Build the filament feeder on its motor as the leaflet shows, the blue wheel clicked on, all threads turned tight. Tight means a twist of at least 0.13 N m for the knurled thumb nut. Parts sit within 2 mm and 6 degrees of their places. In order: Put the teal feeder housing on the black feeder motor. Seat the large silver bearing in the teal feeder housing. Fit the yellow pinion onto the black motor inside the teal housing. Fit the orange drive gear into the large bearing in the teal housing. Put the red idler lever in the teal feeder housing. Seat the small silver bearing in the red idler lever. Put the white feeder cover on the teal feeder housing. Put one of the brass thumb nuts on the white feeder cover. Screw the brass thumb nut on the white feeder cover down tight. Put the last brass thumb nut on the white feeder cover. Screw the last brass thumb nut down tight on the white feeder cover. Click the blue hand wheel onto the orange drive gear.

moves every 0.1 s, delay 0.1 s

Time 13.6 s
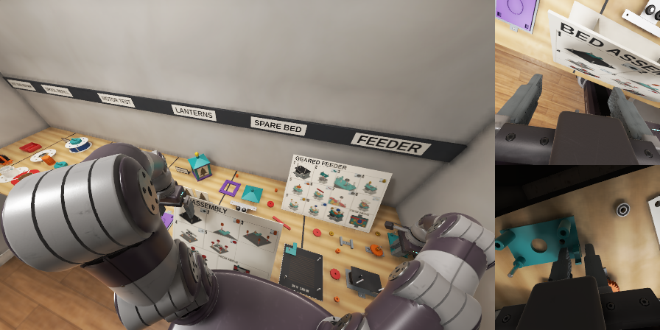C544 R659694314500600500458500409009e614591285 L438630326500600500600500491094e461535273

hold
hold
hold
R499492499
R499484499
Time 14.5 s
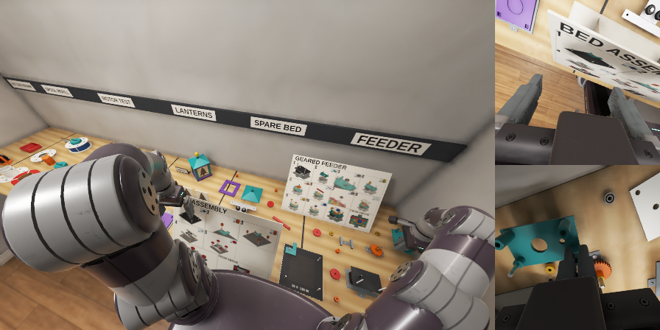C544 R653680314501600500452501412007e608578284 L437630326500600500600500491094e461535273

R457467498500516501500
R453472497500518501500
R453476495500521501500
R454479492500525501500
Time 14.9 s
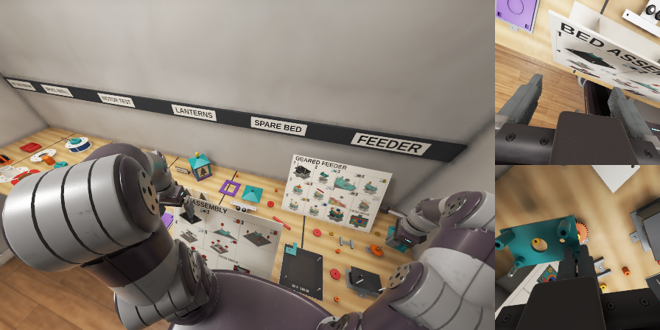C544 R634668314501600500430501429007e595562281 L438630326500600500600500491094e461535273

R456485488500529501500
R459490485500533501500
R463495482500535501500
R465498480501537501500
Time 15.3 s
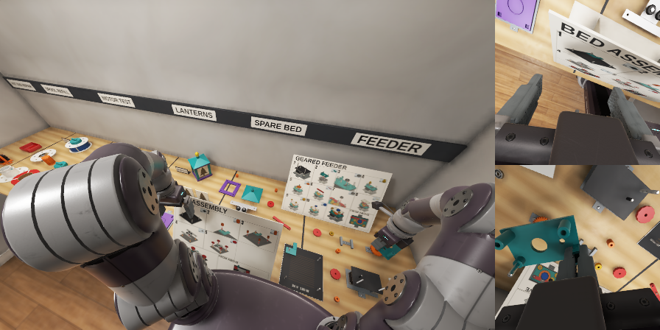C544 R617663308501600500405501470007e584552276 L438630326500600500600500491094e462535273

R467499478501537501500
R469500476500536501500
R475503479499530501500
R482506484500523501500e496496497
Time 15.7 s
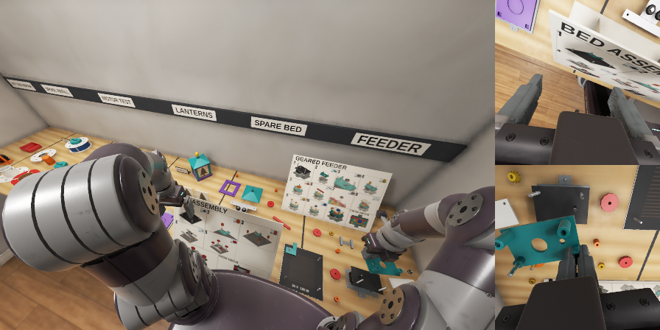C544 R603663299500600500402500522007e577548271 L438630326500600500600500491094e462535273

R490508491500513500500e501500502
R496509497500505500500e504504505
R499507499
hold
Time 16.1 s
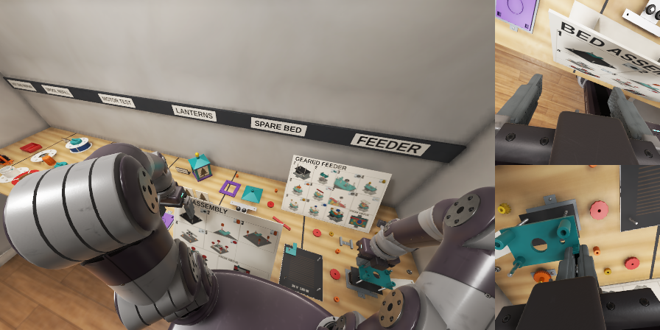C544 R601668296500600500406500534007e578549272 L438631326500600500600500491094e461535273

hold
hold
hold
R501503499499499500500
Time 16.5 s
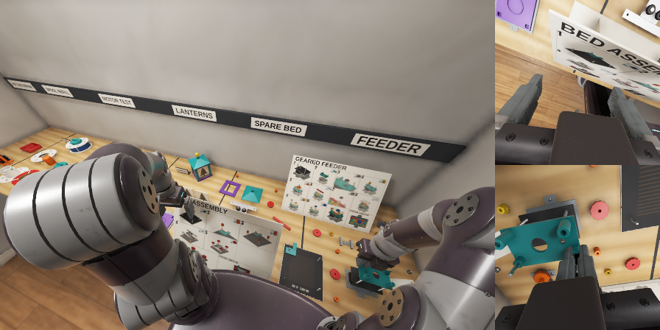C544 R601668296500600500406500534007e578549272 L438631326500600500600500491094e461535274

R501506498
R501506498
R501506499
R500505499
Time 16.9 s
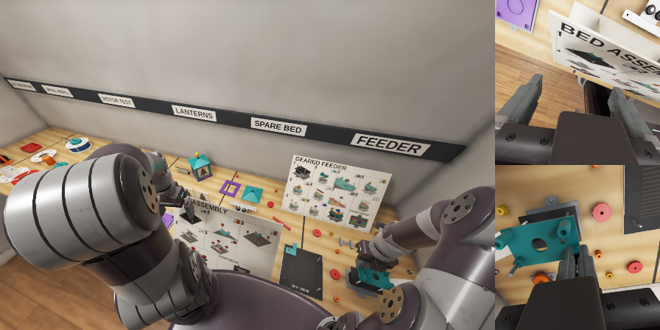C544 R601671296500600499406500533007e580551274 L438631326500600500600500491094e461535274

R500504499
hold
hold
R499499500
hold
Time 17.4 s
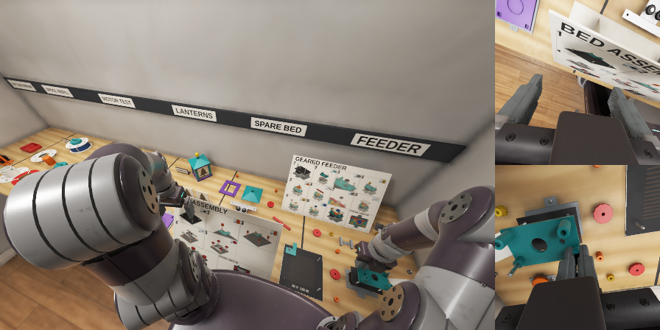C544 R601672296500600499406500533007e580552274 L438631326500600500600500491094e461535274

R500500500
R500506500
R500513500
R500519500
